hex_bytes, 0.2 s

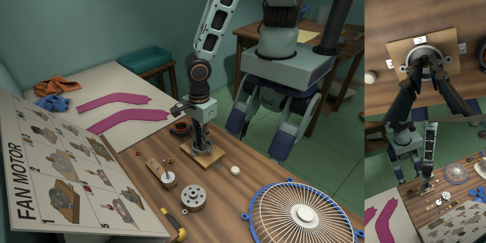R 18 522 524, 0 100 -1, -65 1 76, 15. Base. Camera 1338, -6 63 78, 100 10 0

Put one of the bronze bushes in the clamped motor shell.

800800800800800800C83800800800
